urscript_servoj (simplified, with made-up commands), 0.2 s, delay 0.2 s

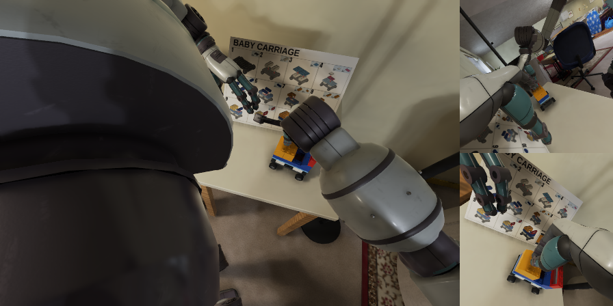R joints 78 4 -88 114 27 -87 63, 433 309 900, 0 -1 -100, 76 65 -1, 0, tips 22 48 154, 25 64 155, 9 55 92. L joints 52 114 -82 119 4 46 45, 318 474 940, 18 -36 -92, -41 82 -40, 119, tips 21 14 152, 30 -130 153, 6 -130 155. Torso joints 496. Base. Head 67 62. Camera 130 60 1444, 18 44 -88, 92 -38 0
right: servoj([1.3673, 0.0622, -1.5426, 1.9975, 0.4629, -1.5126, 1.1064])
right: rq_move(255)
right: set_thumb([0.022, 0.048, 0.154])
right: set_index([0.025, 0.064, 0.155])
right: set_middle([0.009, 0.055, 0.092])
left: servoj([0.9030, 1.9877, -1.4266, 2.0768, 0.0632, 0.8036, 0.7855])
left: rq_move(0)
left: set_thumb([0.021, 0.014, 0.152])
left: set_index([0.030, -0.130, 0.153])
left: set_middle([0.006, -0.130, 0.155])
set_torso([0.496])
set_base([0.000, 0.000, 0.0000])
set_head([1.1777, 1.0752])

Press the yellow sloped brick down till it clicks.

right: servoj([1.3270, 0.0235, -1.5364, 1.9908, 0.3846, -1.6402, 1.2407])
right: rq_move(254)
right: set_thumb([0.022, 0.051, 0.153])
right: set_index([0.025, 0.065, 0.155])
right: set_middle([0.009, 0.054, 0.089])
left: set_middle([0.006, -0.129, 0.155])
set_base([0.000, 0.000, -0.0003])
